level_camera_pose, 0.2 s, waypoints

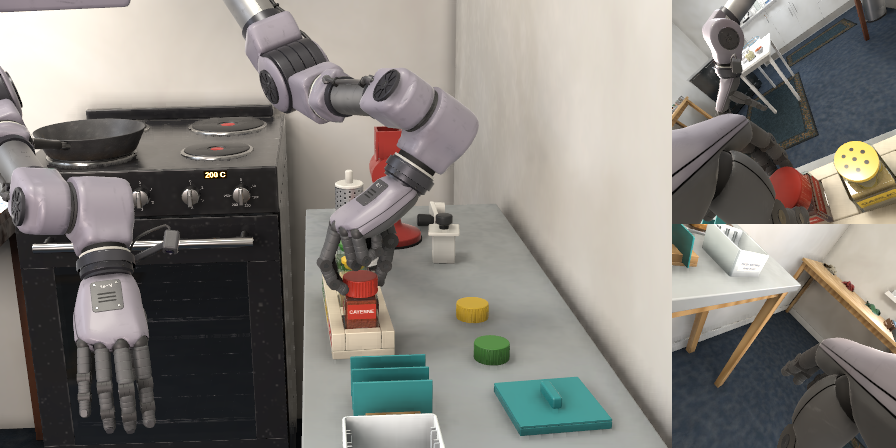R -243 491 946, 0 100 0, 28 0 -96, 96, tips 15 -12 123, 26 105 124, 5 106 125, -16 106 122, -40 102 103. L 21 419 1109, 0 100 0, 96 0 29, 36, tips 18 -22 124, 23 -73 125, 5 -73 125, -12 -43 56, -28 -41 51. Base. Camera 1352, -1 30 96, 100 2 0
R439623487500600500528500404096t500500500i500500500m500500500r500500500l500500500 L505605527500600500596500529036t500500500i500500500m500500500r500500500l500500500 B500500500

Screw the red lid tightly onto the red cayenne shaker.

R439623486 L505606528500600500596500528022t496465487i498520495m500513497r500501500l500501500
